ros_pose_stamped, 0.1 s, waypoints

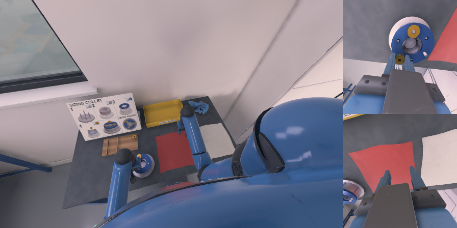R 430 -259 117, 0 1 -100, -15 -99 -1, 54. L 332 102 97, 0 0 -100, -19 -98 0, 25. Base. Camera 97 -28 876, 54 -22 -81, -38 -92 0
right_pose: {position: {x: 0.4300, y: -0.2593, z: 0.1170}, orientation: {x: -0.997, y: 0.076, z: -0.002, w: 0.003}}
right_gripper: {position: 0.0538}
left_pose: {position: {x: 0.3315, y: 0.1023, z: 0.0967}, orientation: {x: -0.995, y: 0.097, z: -0.002, w: 0.000}}
left_gripper: {position: 0.0252}
base: {forward: 0.0000, left: 0.0000, turn_left: 0.000}

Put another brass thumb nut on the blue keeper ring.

right_pose: {position: {x: 0.4302, y: -0.2596, z: 0.1167}, orientation: {x: -0.997, y: 0.076, z: -0.002, w: 0.003}}
left_pose: {position: {x: 0.3313, y: 0.1023, z: 0.0908}, orientation: {x: -0.995, y: 0.097, z: -0.002, w: 0.000}}
left_gripper: {position: 0.0005}
base: {forward: 0.0002, left: -0.0002, turn_left: 0.000}
